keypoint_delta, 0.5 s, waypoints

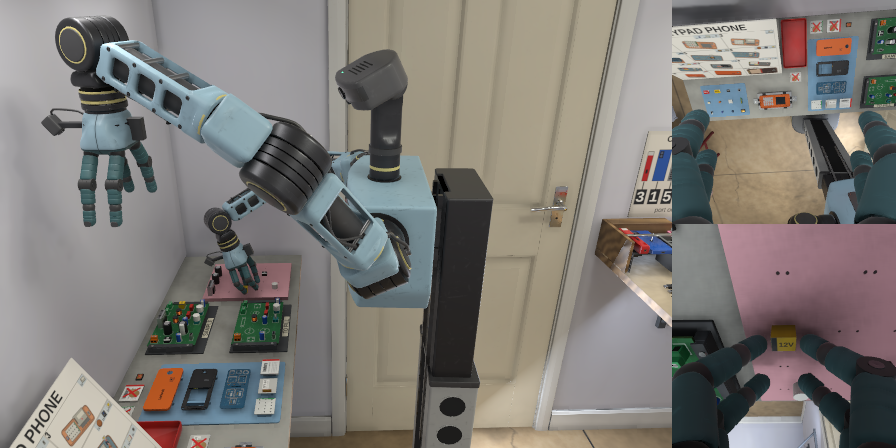R -258 788 1330, 35 94 1, -3 0 100, 25, tips 18 -21 131, 19 20 131, -19 20 131, -19 -20 131. L -318 279 718, 0 100 0, 5 0 100, 112, tips 19 66 131, 19 -66 131, -19 -66 131, -19 66 131. Base. Camera 813, 0 41 91, 100 0 0

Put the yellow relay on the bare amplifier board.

R500501499499501511499501488t500506500i500493500m500493500r500507500 L500500499500500501500500501 B500500500
